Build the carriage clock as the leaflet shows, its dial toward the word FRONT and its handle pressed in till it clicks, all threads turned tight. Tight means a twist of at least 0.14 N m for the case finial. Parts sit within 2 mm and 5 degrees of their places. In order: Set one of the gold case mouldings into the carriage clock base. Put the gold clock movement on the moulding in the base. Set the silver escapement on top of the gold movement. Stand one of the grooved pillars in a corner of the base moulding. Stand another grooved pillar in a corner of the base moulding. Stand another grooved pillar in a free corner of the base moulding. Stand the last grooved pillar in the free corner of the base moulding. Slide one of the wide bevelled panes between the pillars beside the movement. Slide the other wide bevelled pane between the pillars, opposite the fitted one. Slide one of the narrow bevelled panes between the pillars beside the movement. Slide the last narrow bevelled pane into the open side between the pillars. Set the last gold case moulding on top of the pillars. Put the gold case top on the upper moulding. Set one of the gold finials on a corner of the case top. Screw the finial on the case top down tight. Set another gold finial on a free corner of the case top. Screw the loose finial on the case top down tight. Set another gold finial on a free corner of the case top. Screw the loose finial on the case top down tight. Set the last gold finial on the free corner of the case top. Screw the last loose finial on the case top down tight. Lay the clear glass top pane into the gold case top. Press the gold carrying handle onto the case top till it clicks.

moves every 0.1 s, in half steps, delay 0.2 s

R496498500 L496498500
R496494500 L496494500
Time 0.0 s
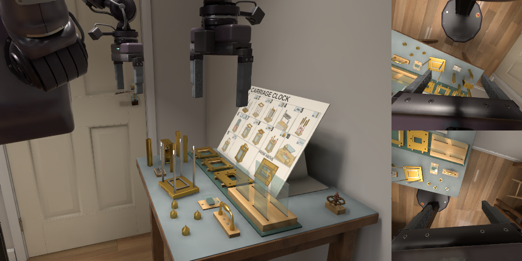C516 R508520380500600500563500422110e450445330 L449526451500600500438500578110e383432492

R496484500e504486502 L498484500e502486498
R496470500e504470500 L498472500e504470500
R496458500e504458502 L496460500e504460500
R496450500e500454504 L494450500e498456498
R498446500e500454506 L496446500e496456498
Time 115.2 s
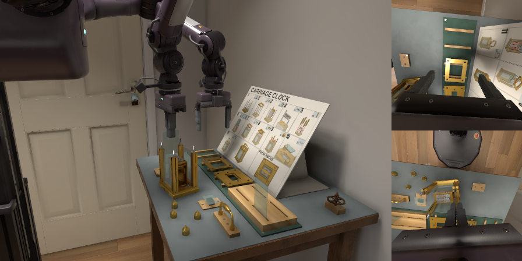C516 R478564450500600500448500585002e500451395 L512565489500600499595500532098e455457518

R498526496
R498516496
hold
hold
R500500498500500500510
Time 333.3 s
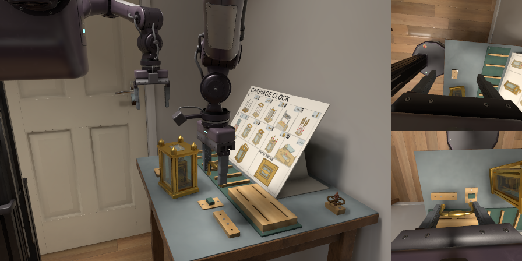C516 R505566411501600500458500591070e506464344 L459547493500600500595500532092e412454543

R446444573500490500500
R444450575500490500500e508476578
R446458573500490502500e500460588
R448468569500492502500e494464588
R454484561500494500500
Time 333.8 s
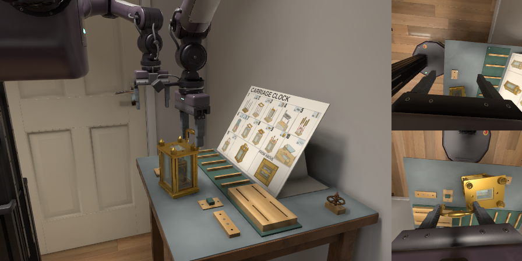C516 R492554430500600500451500587070e508456364 L459546493500600500595500532092e412454543

R463500549502496500500
R473518529502496500500
R490532512
R498532502
R498522498
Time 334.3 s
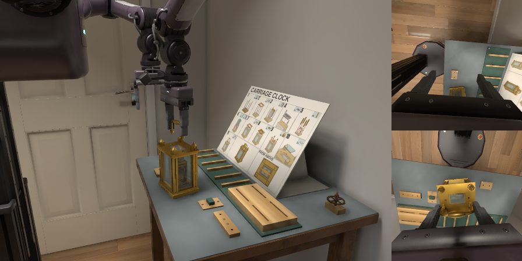C516 R483557441500600500447500585070e507457378 L459546493500600500595500532092e412454543

R498512496
hold
R498500498
hold
hold
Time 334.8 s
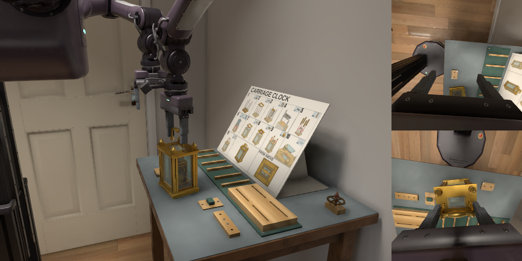C516 R483559441500600500447500585070e507459378 L459546493500600500595500532092e411454543

hold
hold
R500498496
hold
R498498496
R498498496
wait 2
R498504498
R500510496
R500514496
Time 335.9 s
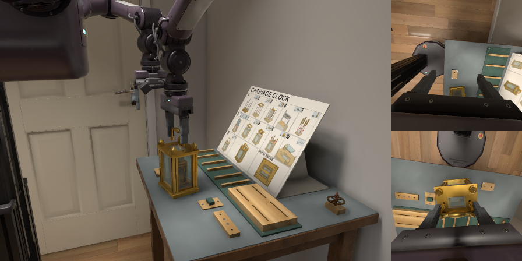C516 R483560441500600500447500585070e507460378 L459546493500600500595500532092e412454543

R500512498
R498510498
R496508498
R498504496500500500500
hold
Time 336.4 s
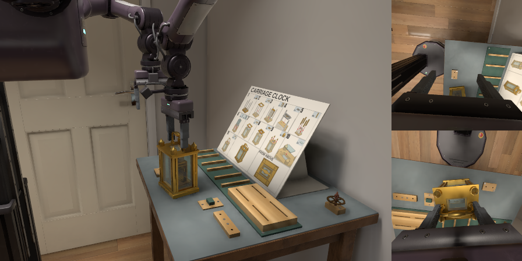C516 R484563441500600500447500585070e507461379 L459546493500600500595500532092e412454543

hold
R498506496
R498510496
R498514496
R498520496
R498524496
R498526496
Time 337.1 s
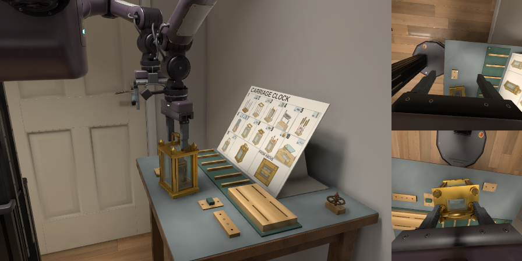C516 R484563441500600501447500585071e507462379 L459546493500600500595500532092e412454543

R498528496
R498530496
hold
hold
R498520496
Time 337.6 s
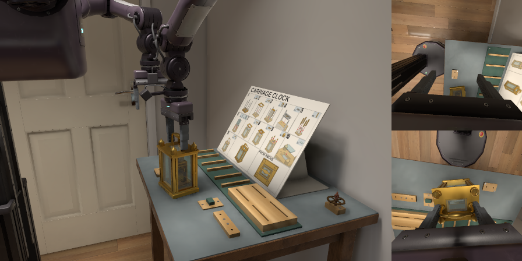C516 R484564441501600500447500585070e507462379 L458546492500600500595500532092e412454543

R498512496
R498506496
R498500496
R498496496
R498494496
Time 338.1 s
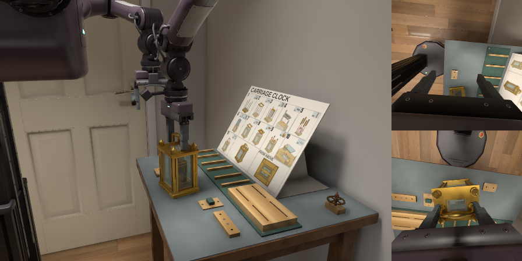C516 R484564441500600500447500585070e507462379 L459547493500600500595500532092e412454543

hold
hold
R498494496500500500521
hold
hold
hold
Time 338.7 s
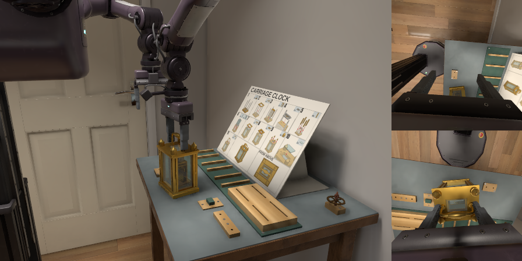C516 R484563441500600500447500585077e507462379 L459546493500600500595500532092e411454543

hold
hold
R498492500
R498476498
R500456494
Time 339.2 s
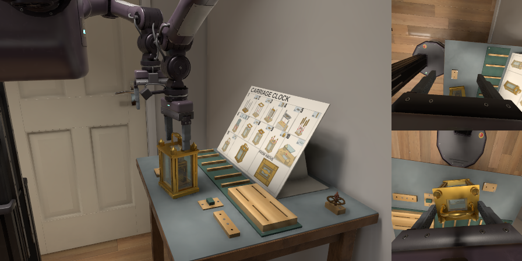C516 R484562441500600500447500585091e507461379 L459546493500600500595500532092e412454543

R500438490e496456488
R507426474e493428472
R515424450e491428444
R520434434e492450428
R520454432
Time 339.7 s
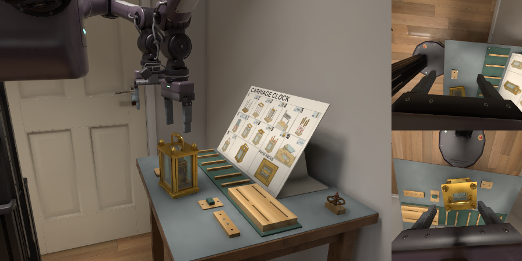C516 R485546436501600500447500585091e506447370 L459547493500600500595500532092e412454543

R515478448
R509500470
R504508486
hold
hold
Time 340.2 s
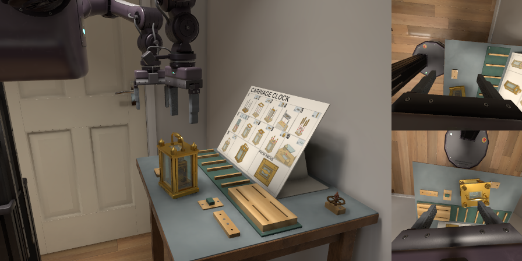C516 R489541424500600500447500585091e505444357 L459546493500600500595500532092e411454543

hold
hold
hold
hold
hold
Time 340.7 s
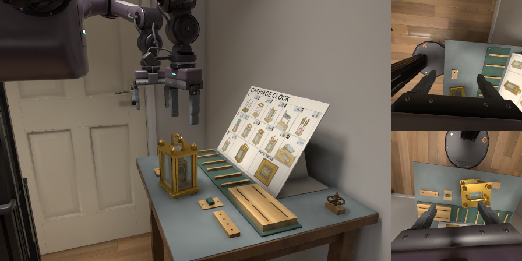C516 R489541424500600500447500585091e505444358 L459546493500600500595500532092e411454543

hold
hold
hold
hold
hold
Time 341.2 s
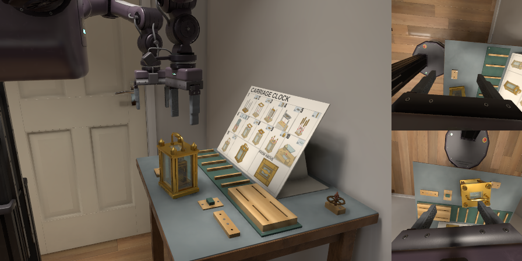C516 R489541425500600500447500585091e505444358 L459546493500600500595500532092e411454544

hold
hold
hold
hold
hold
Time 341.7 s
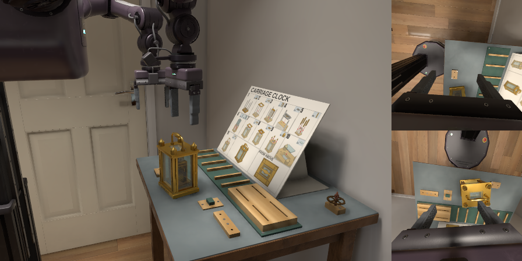C516 R489541424500600500447500585091e505444358 L459546493500600500595500532092e411454544

done
